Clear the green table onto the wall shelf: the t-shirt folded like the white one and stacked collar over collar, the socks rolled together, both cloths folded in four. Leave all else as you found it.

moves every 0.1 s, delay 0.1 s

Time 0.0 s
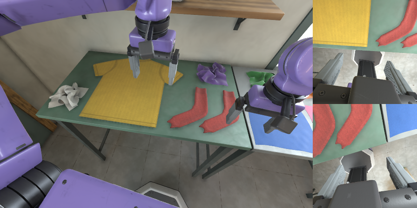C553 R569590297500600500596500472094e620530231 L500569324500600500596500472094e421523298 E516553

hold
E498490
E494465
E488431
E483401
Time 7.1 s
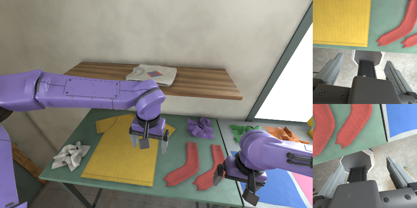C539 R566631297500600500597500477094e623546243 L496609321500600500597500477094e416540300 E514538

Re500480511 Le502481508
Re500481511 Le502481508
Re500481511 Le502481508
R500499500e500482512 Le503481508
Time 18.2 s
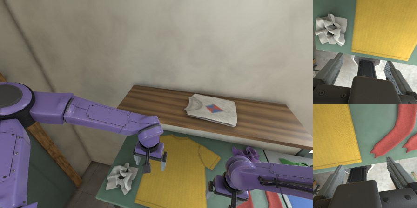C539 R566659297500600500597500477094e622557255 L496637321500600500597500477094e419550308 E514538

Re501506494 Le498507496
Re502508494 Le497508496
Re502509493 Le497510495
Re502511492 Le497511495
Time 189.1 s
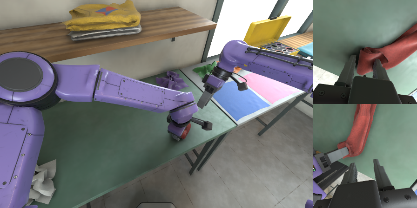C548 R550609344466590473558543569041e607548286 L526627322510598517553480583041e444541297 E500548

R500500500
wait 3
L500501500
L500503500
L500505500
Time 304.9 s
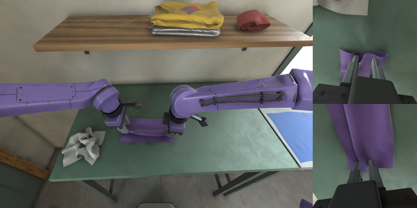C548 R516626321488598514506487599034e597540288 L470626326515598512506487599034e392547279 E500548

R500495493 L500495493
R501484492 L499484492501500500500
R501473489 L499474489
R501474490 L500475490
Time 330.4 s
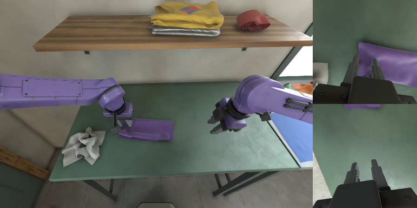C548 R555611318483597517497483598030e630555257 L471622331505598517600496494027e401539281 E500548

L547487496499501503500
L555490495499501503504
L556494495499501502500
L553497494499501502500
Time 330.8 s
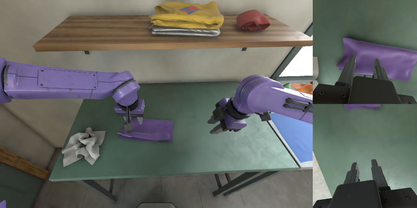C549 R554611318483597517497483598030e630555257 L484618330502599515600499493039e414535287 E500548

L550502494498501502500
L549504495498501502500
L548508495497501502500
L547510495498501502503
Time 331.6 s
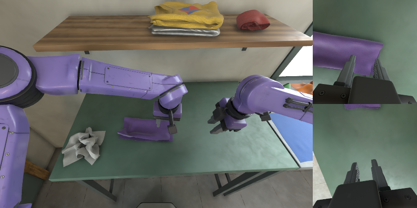C548 R554611318483597517497483598030e630555257 L513621327496599511600505491042e441539296 E500548

hold
hold
hold
hold
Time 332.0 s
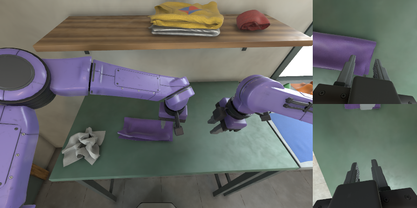C548 R554611318483597517497483598030e630555257 L515622326496599510599505491042e442539296 E500548

hold
L500500500
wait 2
L499503500500500500504
L498507500499500499500
L497512499498500499504
L498515499497500499500
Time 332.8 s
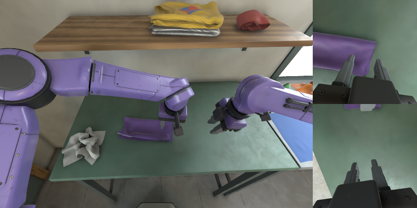C548 R554611318483597517497483598030e630555257 L515623327496599510599504491046e442540296 E500548

L499517500
L499517500
L499515500
L499510500
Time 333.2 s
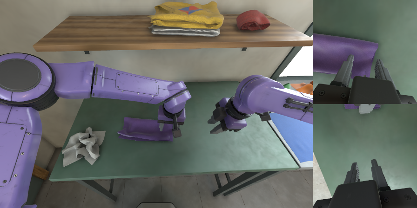C549 R554611318483597517497483598030e630555257 L515628326497600508600503491050e442542298 E500548

L500507500
hold
L500504500
L500503500
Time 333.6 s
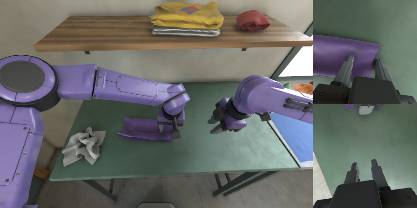C548 R555611318483597517497483598030e630555257 L515630327498600508600503491049e442544299 E500548

L500502500
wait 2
L500502500500500501488
L500502500500500502500
L499502500500500503478
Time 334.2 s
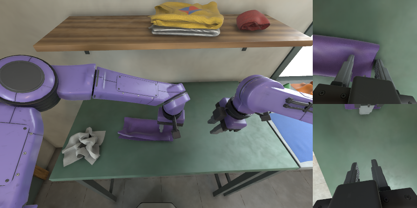C548 R554611318483597517497483598030e630555257 L515630326497600507600503491037e442544299 E500548

L497501500500500503500
L494502500500500504490
L492502501501500506490
L490502501501500506492
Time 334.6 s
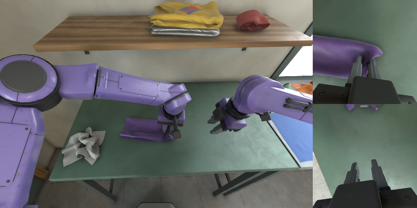C548 R554611318483597517497483598030e630555257 L514630326494600507599507491018e443543298 E500548

L488502501501500505491
L488502501500500503494
hold
hold
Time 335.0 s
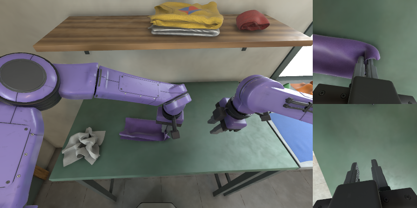C548 R554611318483597517497483598030e630555257 L511629327490599508599511491007e443542298 E500548

hold
hold
hold
hold
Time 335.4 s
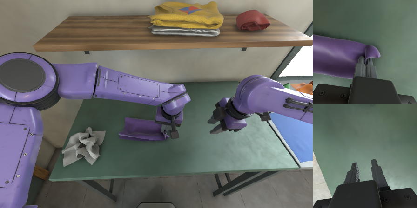C548 R554611318483597517497483598030e630555257 L510630327490599508599511491005e443542298 E500548

L498495500501500499500
L496487500502500497500
L493479501503500494500
L489474501503500492495
L483472501502499489500
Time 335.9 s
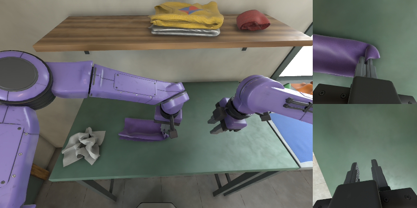C549 R554611318483597517497483598030e630555257 L509626327493599510599508491004e438539296 E500548

L477473502502500488500
L471477502501500487500
L467481502501500486500
L465488502500500486500
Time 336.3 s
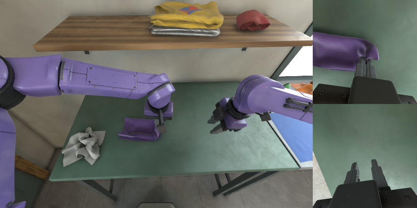C548 R554611318483597517497483598030e630555257 L502618327506599512599495491003e421538292 E500548

L465494502500500486500
L464500502499500486500
L464504502499500486500
L464508501498499486500
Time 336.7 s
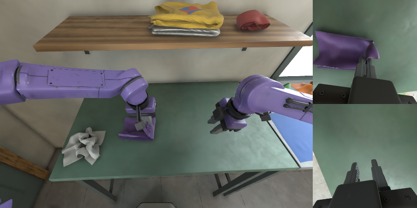C548 R554611318483597517497483598030e630555257 L493616328519597512598482491003e408541288 E500548

L465511501498500486500
L468514501498500487500
L471518501497501489500
L476520502496501491500
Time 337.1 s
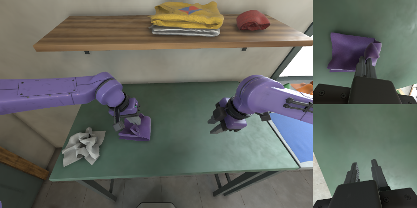C548 R555611318483597517497483598030e630555257 L481619328535593510594466492003e390552279 E500548

L481520501496501493500
L488514501
L494508500499500497500
hold
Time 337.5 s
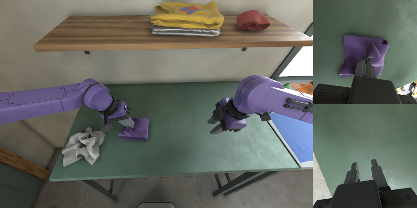C549 R555611318483597517497483598030e630555257 L475625329542590507591458492003e386557276 E500548

hold
hold
L496500501500500503519
L492499501501501505527
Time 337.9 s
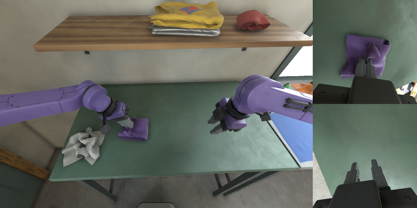C548 R554611318483597517497483598030e630555257 L475625329543590507590458492003e385557276 E500548

L489499502501501505500
L488498501
L485498501500500502500
L482498501
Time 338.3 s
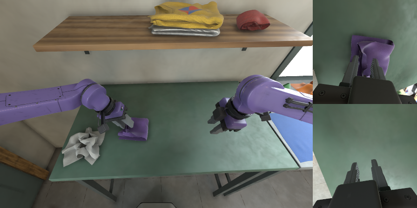C548 R554611318483597517497483598030e630555257 L471625329539592507592462491030e385556276 E500548

L479498501
L478497502
L477493501
L476487500500500501500
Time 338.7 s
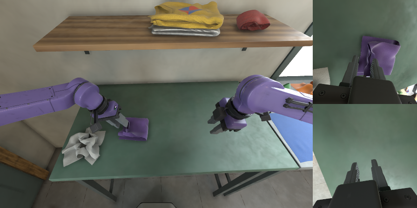C548 R554611318483597517497483598030e630555257 L464624330538592507592462491030e382557271 E500548

L476479496502497506500
L478471492504495511500
L482469488506493516500
L487472486507492517500
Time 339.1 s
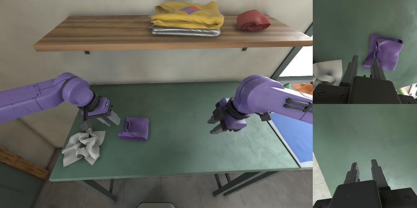C548 R555611318483597517497483598030e630555257 L457616328530595511595470494030e379555265 E500548

L492481489505494514500
hold
hold
hold
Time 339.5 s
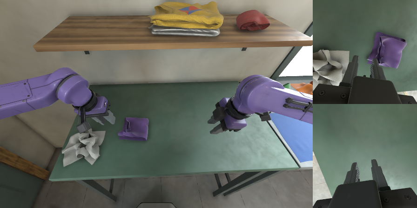C548 R554611318483597517497483598030e630555257 L455612325518597517598482498030e380551264 E500548

hold
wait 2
L508500501499497501497
L517500503497493503492
L525501504496489505500
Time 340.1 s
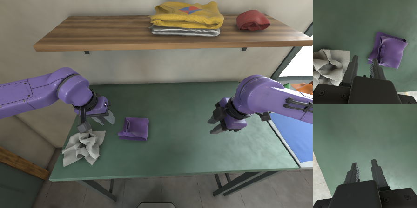C548 R554611318483597517497483598030e630555257 L456611325517597517598483499027e380550264 E500548

L531502505495486506496
L533503505494484506500
L533504504494484506496
L533506503494484506500
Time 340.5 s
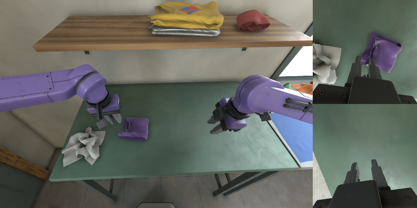C548 R554611318483597517497483598030e630555257 L465612327508599513598490515014e392543276 E500548

L533507502494484505500
L534513501493484504500
L534518500493485502500
L528525500494487501500
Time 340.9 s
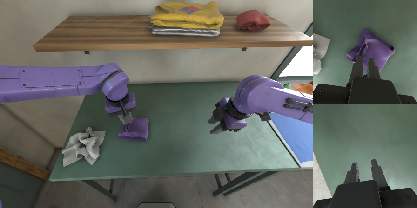C548 R554611318483597517497483598030e630555257 L475615327501600506595497532014e405541286 E500548

L520530500495489501500
L511532500496493500500
L505530499
L502522499
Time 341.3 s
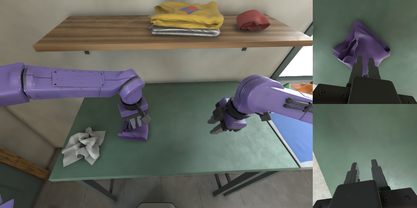C549 R554611318483597517497483598030e630555257 L482624327499600500590500543014e411544292 E500548

hold
hold
hold
hold
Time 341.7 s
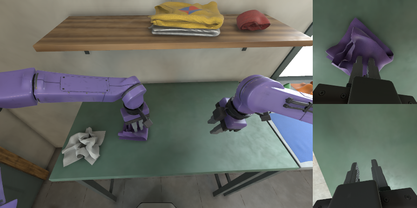C548 R554611318483597517497483598030e630555257 L482628327500600500590500543014e411546292 E500548

hold
L500501501
L499503501
L499504501501499500500
L499504500
L499503500
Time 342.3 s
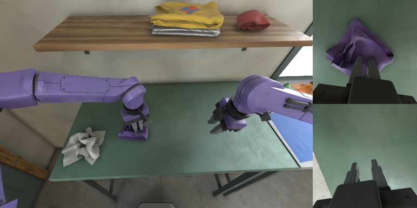C548 R554611318483597517497483598030e630555257 L482629328500600500590500543014e411546293 E500548

L500503500500500500500
hold
L500502500
hold
hold
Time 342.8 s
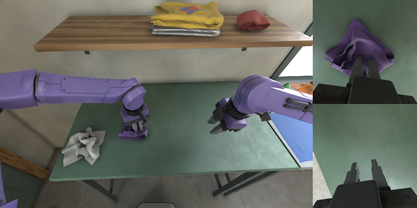C548 R554611318483597517497483598030e630555257 L482629328500600500590500544014e411546293 E500548

L499501500500500500508
L498501499499500502500
L496501498498500503510
L494501497498500503500
L493501496498500502510
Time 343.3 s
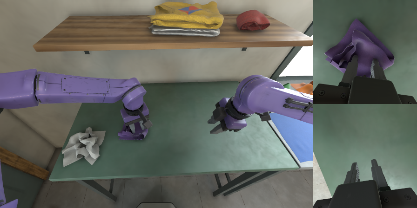C548 R554611318483597517497483598030e630555257 L481629327499600500590501544032e411546293 E500548

L493501496
L492502496500500501510
L492501496500500500500
L492501496500500500510
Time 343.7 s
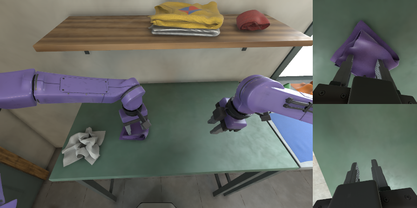C548 R554611318483597517497483598030e630555257 L479629326497600499590503543052e410546292 E500548

L492501496
L492502496500500500510
L492502496
L492502496500500499508
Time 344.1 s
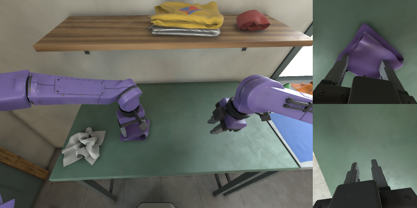C548 R554611318483597517497483598030e630555257 L477629325498600499590502544072e407546290 E500548

L492501496500500499500
L493502497501500498500
hold
hold
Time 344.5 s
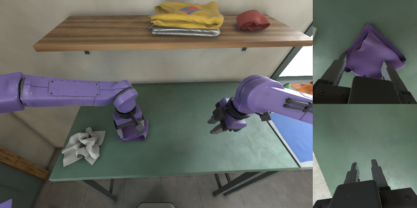C548 R554611318483597517497483598030e630555257 L475629324499600499590501544080e405546289 E500548

hold
hold
L499490500
L499480500500500500497
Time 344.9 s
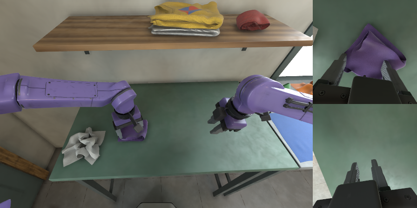C548 R554611318483597517497483598030e630555257 L474629324500600500590500544080e404546288 E500548

L500472500501502500500
L502472500501504500492
L507476501502508501500
L513481503503512503492
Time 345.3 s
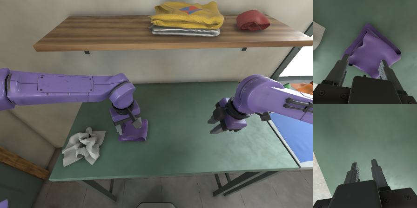C548 R554611318483597517497483598030e630555257 L475621324500600501591500540069e403543286 E500548

L519486505504515504500
L525489506504517504491
L527493506504517504500
L526497505504517504491
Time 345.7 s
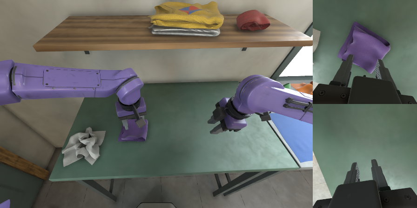C548 R554611318483597517497483598030e630555257 L481617325497600505596502527052e408540288 E500548

L524503504503516504500
L521508503503515504500
L515508502
hold
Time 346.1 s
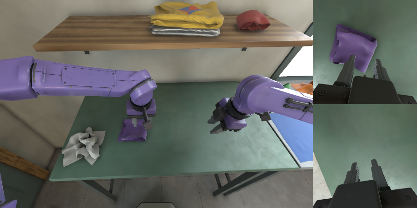C548 R554611318483597517497483598030e630555257 L488618327493599509599506509043e418538292 E500548

hold
L500500500500501500500
L500500500
hold
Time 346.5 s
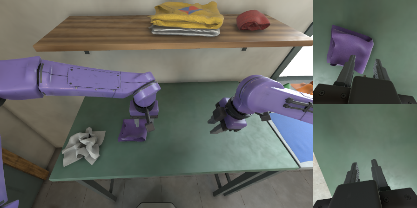C548 R554611318483597517497483598030e630555257 L489619327493599510600507507043e419539292 E500548

L500501500501501500493
L501505501504503500500
L502509503507506501492
L502512503510507501500
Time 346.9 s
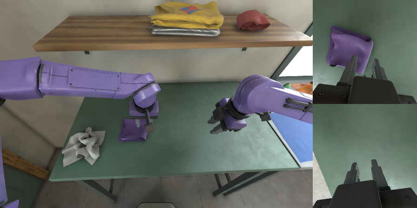C548 R554611318483597517497483598030e630555257 L489620327493599513600507505030e419539292 E500548

L502514503510508502500
L501516501508506501500
L501517501
L500518500
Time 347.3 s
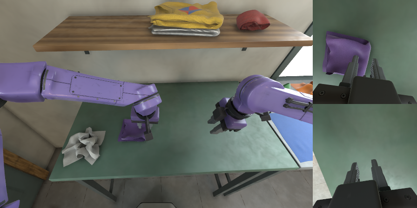C548 R554611318483597517497483598030e630555257 L490625328492597522600508498030e420539293 E500548

L500517500
L500513500
L500508500
L500505500
